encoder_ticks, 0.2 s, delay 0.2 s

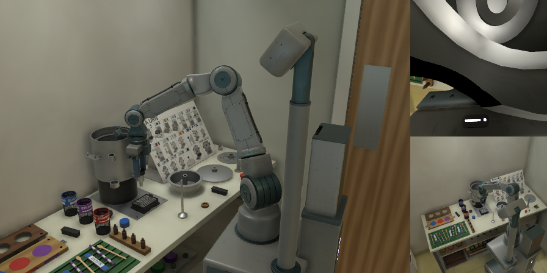R joints 38 27 50 103 -24 61 11, 540 3 157, 0 0 -100, 17 -99 0, 42. Torso joints 420. Base. Camera -273 1097 842, 41 -83 -38, -90 -44 -1
2483,2356,2622,3215,1777,2746,2172,42,420,0,0,2048

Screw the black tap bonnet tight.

2515,2379,2674,3213,1742,2762,1990,34,419,0,0,2048
